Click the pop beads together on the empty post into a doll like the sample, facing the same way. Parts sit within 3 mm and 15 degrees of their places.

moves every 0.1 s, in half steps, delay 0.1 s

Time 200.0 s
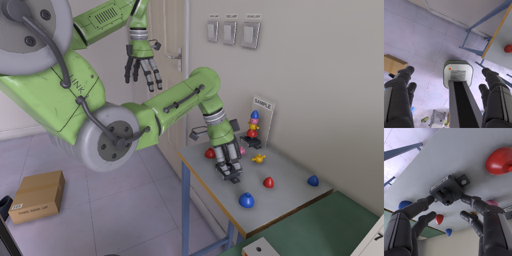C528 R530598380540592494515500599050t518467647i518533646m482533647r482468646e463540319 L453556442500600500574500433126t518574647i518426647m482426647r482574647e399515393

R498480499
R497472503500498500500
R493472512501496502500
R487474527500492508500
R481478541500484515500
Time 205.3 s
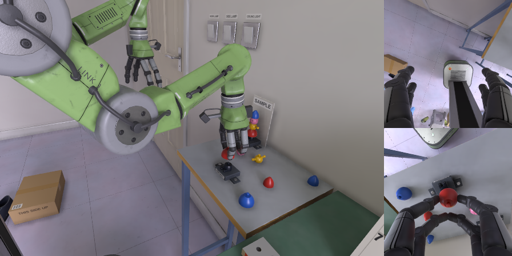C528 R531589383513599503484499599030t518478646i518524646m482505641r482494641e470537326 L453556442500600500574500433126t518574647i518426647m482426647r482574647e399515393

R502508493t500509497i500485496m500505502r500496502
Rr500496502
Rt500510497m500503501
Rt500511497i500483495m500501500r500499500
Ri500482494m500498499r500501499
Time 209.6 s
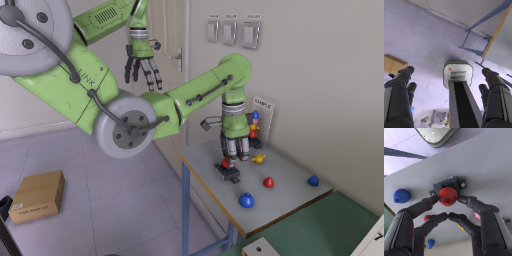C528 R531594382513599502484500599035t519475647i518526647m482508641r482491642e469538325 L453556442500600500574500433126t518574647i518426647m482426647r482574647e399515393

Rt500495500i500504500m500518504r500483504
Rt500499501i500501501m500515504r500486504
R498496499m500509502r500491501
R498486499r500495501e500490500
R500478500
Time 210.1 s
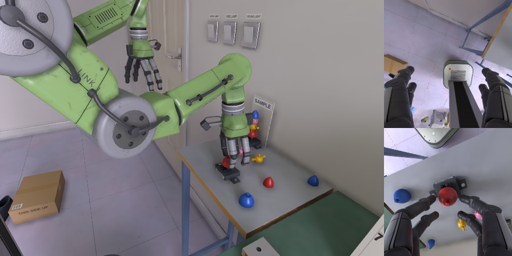C528 R531593382513599502484500599044t519470647i518530647m482528646r482472646e469538325 L453556442500600500574500433126t518574647i518426647m482426647r482574647e399515393

R507478502
R517482507500504500500m500501500
R537484518500510500500
R554488528500514500500
R569494536500520500500
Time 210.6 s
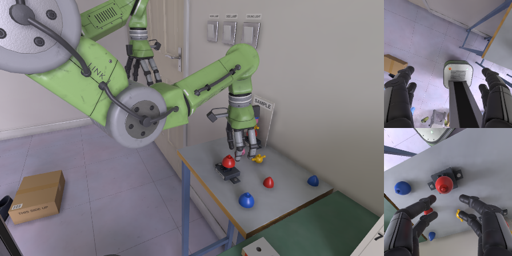C528 R537588385514599502489500599044t519470647i518530647m482529646r482470647e473535328 L453556442500600500574500433126t518574647i518426647m482426647r482574647e399515392

R576498538500526500500
R571500535499524498500
R559504528501518498500
R544508520501514498500
R532512515502510499500
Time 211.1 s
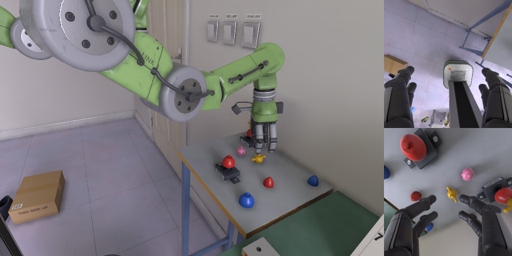C528 R556589394513599498509501600044t519470647i518530647m482529646r482470647e489531342 L453556443500600500574500433126t518574647i518426647m482426647r482574647e398515392

R517512509
R507510504
hold
hold
hold
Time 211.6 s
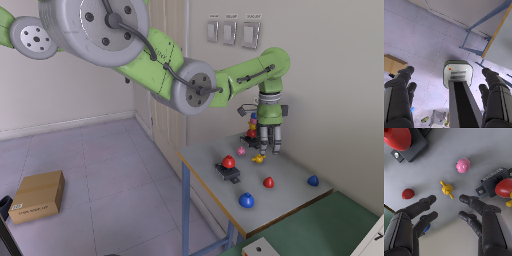C528 R559592396513599498512500599044t519470647i518530647m482529646r482470647e494529345 L453556442500600500574500433126t518574647i518426647m482426647r482574647e398515392

R498510499
R498522499
R498532499
R498534499
R498530499
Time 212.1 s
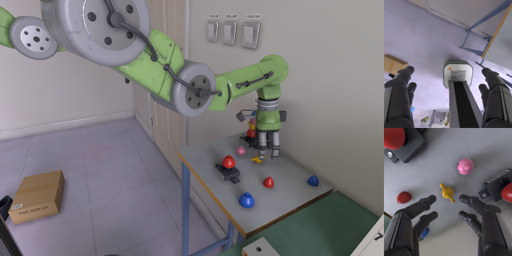C528 R559597396513599498512500599044t519470647i518530647m482529646r482470647e494530345 L453556442500600500574500433126t518574647i518426647m482426647r482574647e398515392

R498524499
R498514499
R499506498
R499502498
hold
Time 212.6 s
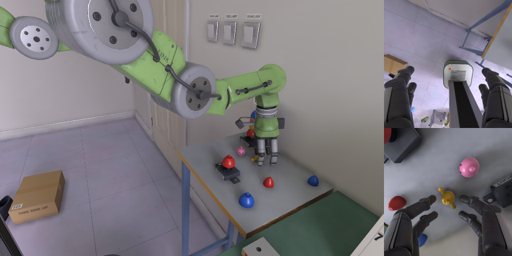C528 R559602396513599498512500599044t519470647i518530647m482529646r482470647e494531346 L453556442500600500574500433126t518574647i518426647m482426647r482574647e398515392

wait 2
Rt499507499i500494499m500495500r500506500
Rt499512499i500488499m500489500r500511500
Rt500513500i500487500m500489500r500512500
Rt500507500i500489500m500489500r500511500
Rt500508497i500487496m500487496r500514495
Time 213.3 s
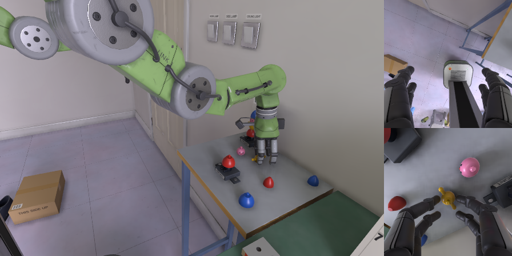C528 R559602396513599499512500599025t518480646i518521647m482521646r482479647e494531346 L453556442500600500574500433126t518574647i518426647m482426647r482574647e398515392

Rt500521489i500469484m500472486r500529485
Rt500532481i500457471m500462474r500538473
Rt500530483i500459474m500472481r500528481
R498490501t500530484i500459475m500474484r500525484
R498478501t500524490i500466483m500482491r500518492
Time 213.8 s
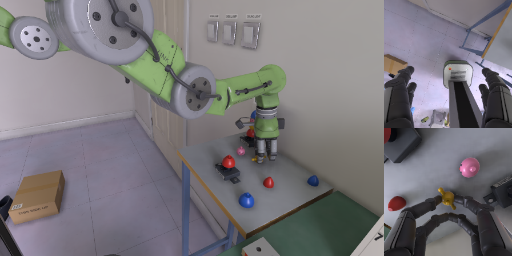C528 R559602396513599499512500599019t518483645i518518646m482506640r482496640e494531346 L453556442500600500574500433126t518574647i518426647m482426647r482574647e398515392

R498466499499498498500t500517494i500475489m500490496r500510497
R495460497500496500500t500516494i500476490m500491497r500508497
R490460495500486500500t500518493i500475489m500489495r500510495
R483462493498472501500t500521491i500472487m500486493r500513493
R472468490498456501500t500522490i500469485m500483491r500516491
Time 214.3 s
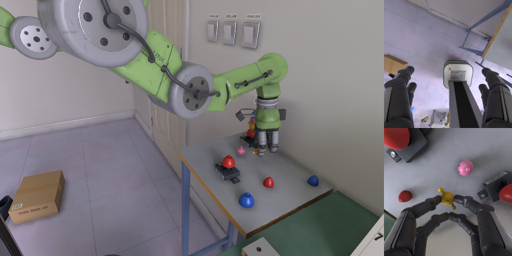C528 R558594396514599500507499600020t518482646i518518646m482507642r482495642e492530344 L453556442500600500574500433126t518574647i518426647m482426647r482574647e398515392

R465472488500444500500t500524489i500467483m500481489r500518489
R460476485500438500500t500525488i500465481m500479488r500520488
R460478485500434500500t500528486i500462479m500477486r500523486
R460480485498434501500t500527487i500463480m500478487r500522487
R462484486498434501500t500526488i500464481r500521488
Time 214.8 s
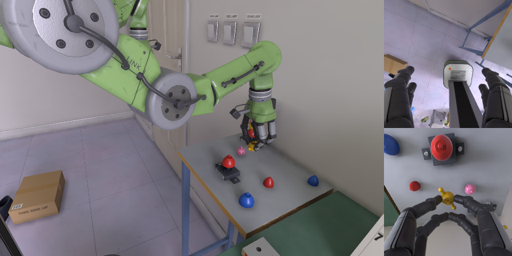C528 R549586393513599507456500590019t518483646i518518646m482506642r482496642e484532337 L453556442500600500574500433126t518574647i518426647m482426647r482574647e399515392

R462486486499432502500t500525488i500465481m500480488r500519488
R460486485499432502500t500524489i500466482m500481489r500519489
R460488485500436500500t500523489i500466483m500482490r500518490
R460490485500440500500i500467483r500517490
R460492485500446500500t500523490i500467484r500517491
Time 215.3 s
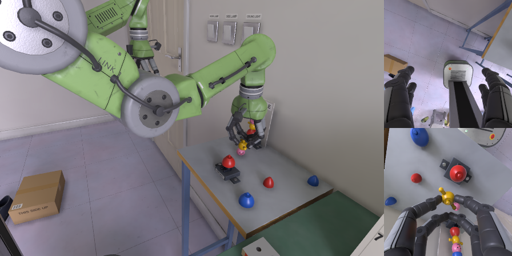C528 R539583389507599512411500546019t518483646i518519646m482506642r482496642e477532331 L453556442500600500574500433126t518574647i518426647m482426647r482574647e399515392

R463492488500454500500
R467498489498462501500t500522490i500468484m500483491
R472502490499472502500t500520492i500471487m500486493r500513493
R479506492501482502500t500517493i500475489m500490495r500510495
R486508494500492500500t500510497i500484495m500499500r500501500
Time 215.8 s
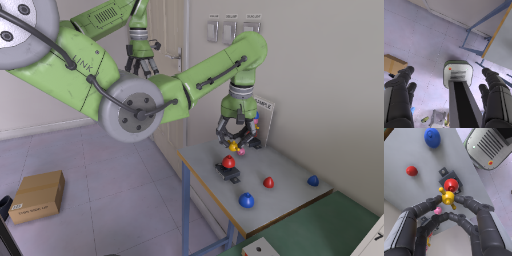C528 R529582386501599514400500508020t518483646i518519647m482506642r482496642e472532326 L453556442500600500574500433126t518574647i518426647m482426647r482574647e399515392

R491508497i500485495r500500501
Ri500486495m500499500
Rt500510496
Ri500487495m500500499r500500499
Rt500509497i500487496m500501500
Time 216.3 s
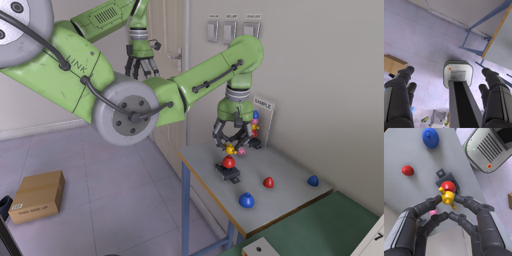C528 R527583385501599514400500504021t518482647i518519647m482508643r482494644e471532325 L453556442500600500574500433126t518574647i518426647m482426647r482574647e399515392

R499500498i500488496r500499500
R498504499i500486496m500499500r500501500
R498508499t500510497i500486495
R498510499t500510496
R499510498
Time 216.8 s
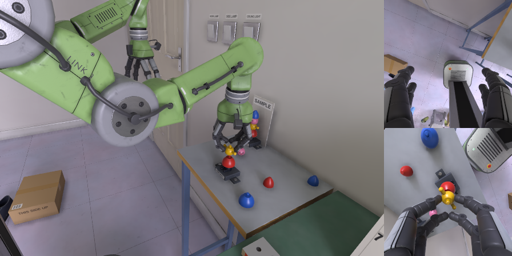C528 R527585385501599514400500504021t518482647i518519647m482508643r482493643e471533325 L453556442500600500574500433126t518574647i518426647m482426647r482574647e399515392

R499510498
R499510498t500509497r500500499
R498508499
R498504501
Rt500512496i500483494m500496498r500504499
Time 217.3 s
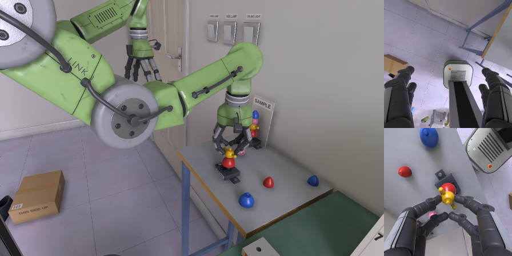C528 R527587385501599514400500504021t518482647i518519647m482508643r482493643e470533325 L453556442500600500574500433126t518574647i518426647m482426647r482574647e399515392

Rt500514494i500480492m500493496r500507497
Rt500516493i500477490m500490495r500510495
Rt500518492i500474489m500489494r500511494
R498506499t500521491i500470486m500484492r500515492
R498512499t500522490i500468485m500483491r500517491
R498516499t500523490i500467484m500483491
R498520499t500522490i501468485
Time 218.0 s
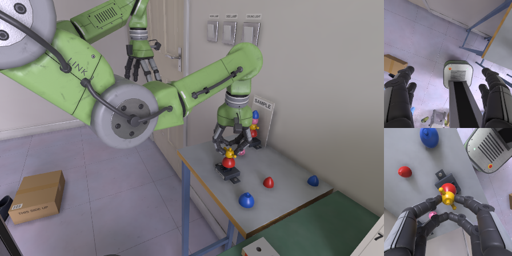C528 R528587385501599514400500504020t518483646i518519646m482506642r482495642e471533325 L453556442500600500574500433126t518574647i518426647m482426647r482574647e399515393

R498522499
hold
R498514501t500523490m500483491
R496504501i500467484m500482490r500518490
R496500501t500523489
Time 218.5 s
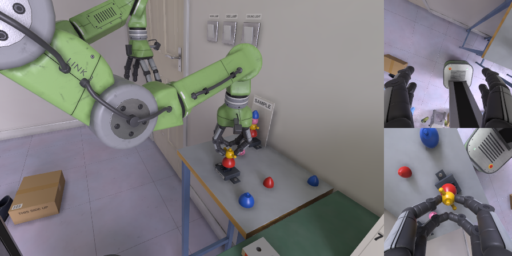C528 R528587385501599513400501504020t518483646i518519646m482506642r482495642e471534325 L453556442500600500574500433126t518574647i518426647m482426647r482574647e399515393

R498500501r500517490
hold
Rt500522490i500468485m500483491r500517491
hold
Rt500512496i500483494m500491496r500509496
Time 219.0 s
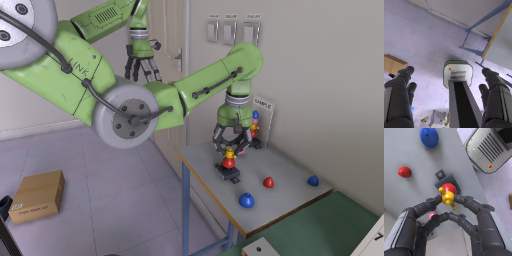C528 R527587385501599513400500504020t518483646i518519646m482506642r482496642e471534325 L453556442500600500574500433126t518574647i518426647m482426647r482574647e399515393

Rt500501500i500499500m500499500r500501500
Rt500499500i500501500m500501500r500499500
Rt500499500i500501500m500501500r500499500
Rt500498499i500501499m500502499r500498499
Rt500498500i500502500r500498500
Rt500491500i500509500m500513502r500486502
Rt500488500i500511500m500517504r500482504
